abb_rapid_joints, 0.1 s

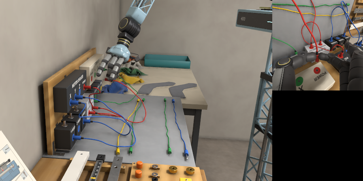R joints 45 66 31 101 28 12 -128, 764 -122 177, 37 42 -83, 26 81 53, 4, tips 0 -16 158, 30 90 178, 0 12 161, -30 90 178. Torso joints 838. Base. Camera 880 1143 529, -18 -94 -30, -98 18 4
MoveAbsJ [45.3,66.3,31.0,100.7,27.5,12.2,-128.3], vmax, fine, tool0;
g_MoveTo 4.1;
Set_thumb [0.0,-15.8,157.8];
Set_index [30.3,89.7,178.0];
Set_middle [0.0,11.6,161.1];
Set_ring [-30.3,89.9,178.0];
Set_torso [838.2];
Set_base [0.0,0.0,0.0];

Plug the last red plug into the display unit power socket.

MoveAbsJ [45.4,66.4,31.1,100.8,27.6,12.0,-128.4], vmax, fine, tool0;
g_MoveTo 0.0;
Set_thumb [0.0,-4.7,150.9];
Set_index [30.3,93.6,176.5];
Set_middle [0.0,-8.4,148.1];
Set_ring [-30.3,93.6,176.6];
Set_base [0.1,0.0,0.0];
